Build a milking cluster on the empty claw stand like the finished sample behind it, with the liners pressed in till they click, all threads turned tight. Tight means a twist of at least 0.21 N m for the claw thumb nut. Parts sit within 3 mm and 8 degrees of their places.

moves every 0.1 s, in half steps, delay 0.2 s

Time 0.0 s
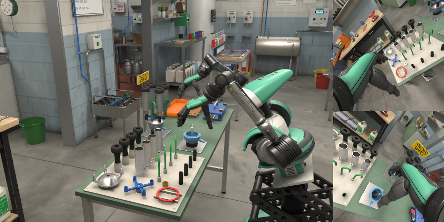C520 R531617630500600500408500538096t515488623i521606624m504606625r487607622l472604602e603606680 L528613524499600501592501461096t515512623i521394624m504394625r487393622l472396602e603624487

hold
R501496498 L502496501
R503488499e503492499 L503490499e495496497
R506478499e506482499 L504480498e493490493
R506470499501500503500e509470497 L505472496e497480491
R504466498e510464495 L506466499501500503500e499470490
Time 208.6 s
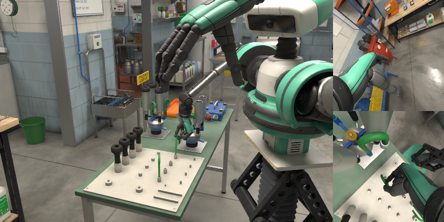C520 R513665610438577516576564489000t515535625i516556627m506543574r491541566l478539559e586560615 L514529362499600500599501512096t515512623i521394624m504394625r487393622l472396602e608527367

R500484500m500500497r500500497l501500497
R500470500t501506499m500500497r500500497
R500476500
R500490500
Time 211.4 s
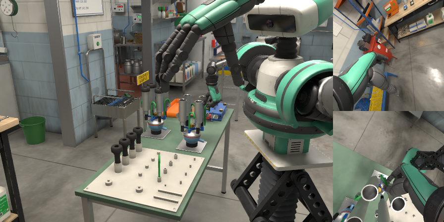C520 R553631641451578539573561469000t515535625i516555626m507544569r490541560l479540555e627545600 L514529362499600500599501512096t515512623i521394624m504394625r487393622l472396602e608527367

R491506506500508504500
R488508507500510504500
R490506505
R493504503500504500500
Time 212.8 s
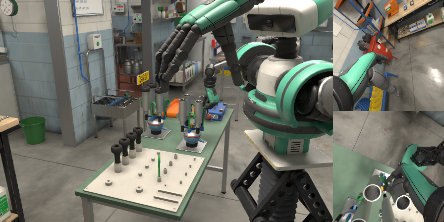C520 R551634643452577542569563464000t515535625i516555626m507544569r490541560l479540555e624546602 L514529362499600500599501512096t515512623i521394624m504394625r487393622l472396602e608527367

hold
hold
hold
hold
hold
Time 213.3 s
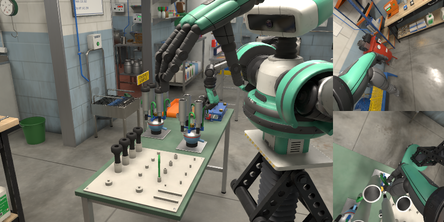C520 R551635643452577542569563464000t515535625i516555626m507544569r490541560l479540555e624546602 L514529362499600500599501512096t515512623i521394624m504394625r487393622l472396602e608527367

hold
hold
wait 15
Rt502506498m500500499
hold
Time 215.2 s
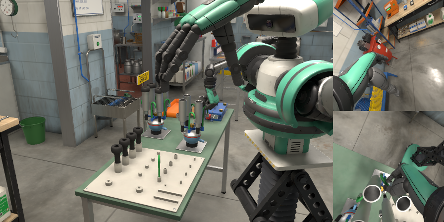C520 R551635643452577542569563464000t515535625i516555626m507544569r490541560l479540555e624546602 L514529362499600500599501512096t515512623i521394624m504394625r487393622l472396602e608527367

hold
hold
R501506498
R501514498
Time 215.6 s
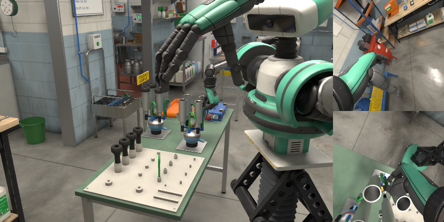C520 R551635643452577542569563464000t516535624i516555626m507544568r490541560l479540555e624546602 L514529362499600500599501512096t515512623i521394624m504394625r487393622l472396602e608527367

R500516500
R502516501
R500512500
R500506500
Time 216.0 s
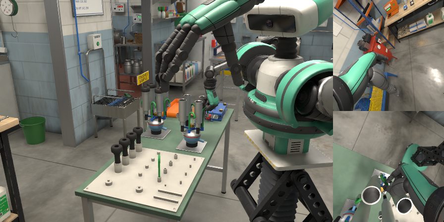C520 R551637643452577541569563464000t516535624i516555626m507544568r490541560l479540555e623547603 L514529362499600500599501512096t515512623i521394624m504394625r487393622l472396602e608527367

R500502500
hold
hold
Rt500503499i500497499
R501500498t500501500i500501500
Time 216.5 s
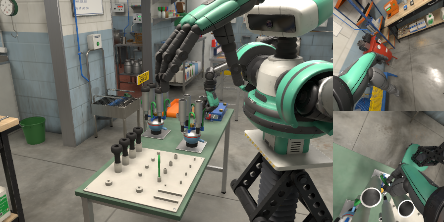C520 R551638643452577542569563464000t516535624i516555626m507544568r490541560l479540555e623547603 L514529362499600500599501512096t515512623i521394624m504394625r487393622l472396602e608527367

R501498498t500499500
R504494498t500499500i500502500
R510484492t500498500i500502500
R516470482500504500500t500497500i499503500e527490480
R523454465499526497500i499505500m500500501r500500501l500500501e526490479
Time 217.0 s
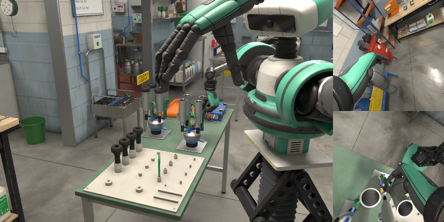C520 R552638642452577541569563464002t516533625i516556626m507544568r490541560l479540555e623547603 L514529362499600500599501512096t515512623i521394624m504394625r487393622l472396602e608527367

R523448446497548493500t500499500m500500502r500500502l500500502
R501466417498546492500t500501500m500500502r500499503l500499503
R473494394500530493500m500500502r500499503
R447520390499506497500m500500502l500499502e458510532
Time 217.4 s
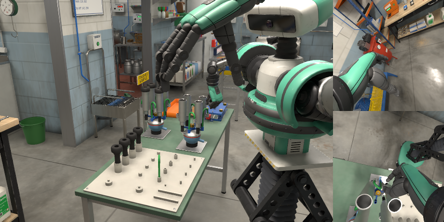C520 R557629634464579550561560449007t515531625i515561626m507544569r490541562l479540556e628544599 L514529362499600500599501512096t515512623i521394624m504394625r487393622l472396602e608527367

R431534396499486502500m500500502r500500502l500500502e442524541
R422540404498470503500m500500502e427528546
R418544409500460504500m500500502e411530545
R417542411498454506500e406534539
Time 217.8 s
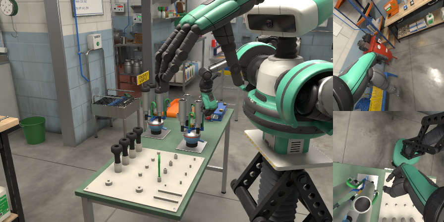C520 R545633611465579550562560449006t515532625i515562626m507544572r490540565l478539559e620545605 L514529362499600500599501512096t515512623i521394624m504394625r487393622l472396602e608527367

R416542412500450507500m499500501
R415542414499446509500
R417544415496444509500m500500501
R417542415496444509500
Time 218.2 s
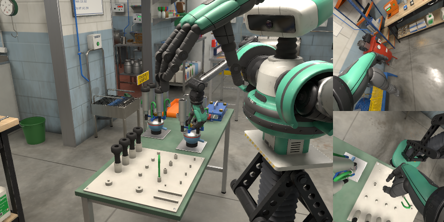C520 R527642592447577536573562472006t515532625i515562626m506543574r490540566l478539559e600552613 L514529362499600500599501512096t515512623i521394624m504394625r487393622l472396602e607527367

R417542415496444509500
R418542416496442509500
R420540422496440509500
R428534434495442508500
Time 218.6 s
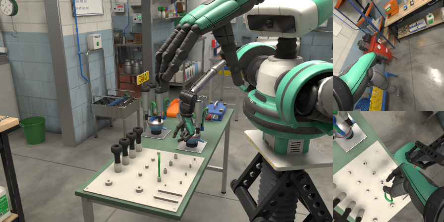C520 R509651573433574509574567501006t515532625i515562626m506543574r490540566l478539559e578560615 L514529362499600500599501512096t515512623i521394624m504394625r487393622l472396602e608527367

R443528449494448506500
R468516472497468505500
R489506491499488502500
hold
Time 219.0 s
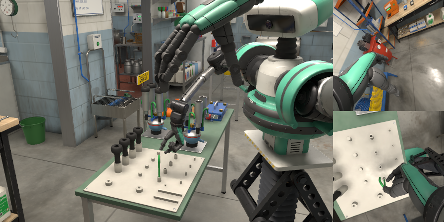C520 R495658559432570480565571527006t515532625i515562626m506543574r490540566l478539559e564567611 L514529362499600500599501512096t515512623i521394624m504394625r487393622l472396602e607527367

hold
hold
hold
R497510498499502502500t500498500i500502500
R494520494
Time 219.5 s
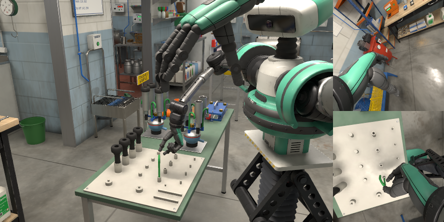C520 R495658558432570479564571528006t515532625i515562626m506543574r490540566l478539559e562568611 L514529362499600500599501512096t515512623i521394624m504394625r487393622l472396602e608527367

R490524493499502502500
R484520495
R486516496
R489510498e484504492
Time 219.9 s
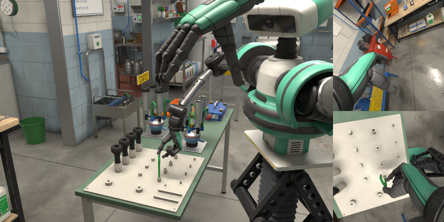C520 R493662557431569479564572527009t515530625i515563626m506544575r490540566l478539559e560570610 L514529362499600500599501512096t515512623i521394624m504394625r487393622l472396602e607527367

R494506498e489498495
hold
hold
R503500499
